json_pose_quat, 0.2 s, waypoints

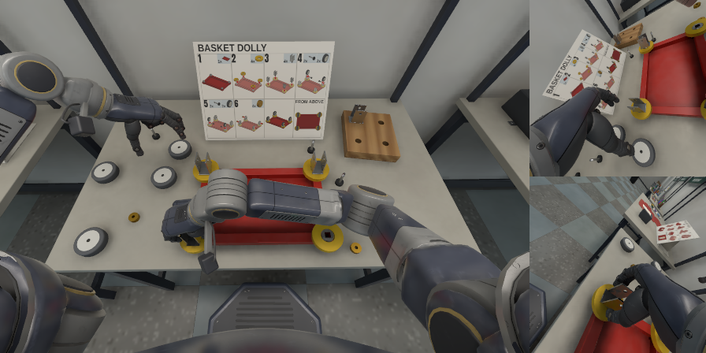R 272 180 71, 7 1 -100, -2 100 1, 45, tips 15 17 124, 24 77 125, 6 77 126, -10 41 64, -22 40 58. L 464 255 192, 0 0 -100, -58 82 0, 89, tips 15 5 124, 24 -99 126, 7 -99 126, -10 -40 66, -21 -39 59. Base. Head 0 57. Camera 103 2 598, 54 0 -84, 0 -100 0
{"right": {"position": [0.272, 0.180, 0.071], "rotation": [0.036, -0.007, 0.999, 0.006], "gripper": 0.045, "thumb": [0.015, 0.017, 0.124], "index": [0.024, 0.077, 0.125], "middle": [0.006, 0.077, 0.126], "ring": [-0.010, 0.041, 0.064], "little": [-0.022, 0.040, 0.058]}, "left": {"position": [0.464, 0.255, 0.192], "rotation": [0.001, -0.303, 0.953, -0.001], "gripper": 0.089, "thumb": [0.015, 0.005, 0.124], "index": [0.024, -0.099, 0.126], "middle": [0.007, -0.099, 0.126], "ring": [-0.010, -0.040, 0.066], "little": [-0.021, -0.039, 0.059]}, "base": [0.000, 0.000, 0.000], "head": [0.002, 0.998]}

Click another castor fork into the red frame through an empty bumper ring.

{"right": {"gripper": 0.044, "thumb": [0.015, 0.018, 0.124], "ring": [-0.010, 0.040, 0.066], "little": [-0.021, 0.040, 0.059]}, "left": {"position": [0.463, 0.255, 0.192], "index": [0.023, -0.098, 0.125], "ring": [-0.010, -0.040, 0.065]}}
